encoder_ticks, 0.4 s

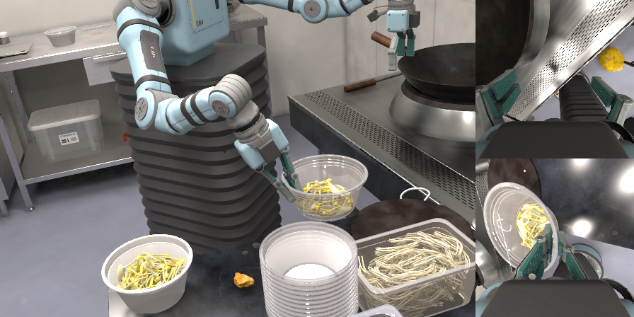R joints 36 36 75 48 -95 35, 505 -384 896, 35 23 -91, -58 -71 -40, 8. L joints 69 0 46 0 -115 0, 552 212 970, 0 0 -100, 0 -100 0, 120. Torso joints 338. Camera 904 -1146 1409, -50 74 -45, 85 51 -12
2462,2457,2898,2589,966,2448,8,2831,2048,2571,2047,742,2048,120,338

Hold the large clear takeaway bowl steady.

2500,2308,2925,2509,882,2366,5,2791,2034,2636,2068,749,2069,89,338
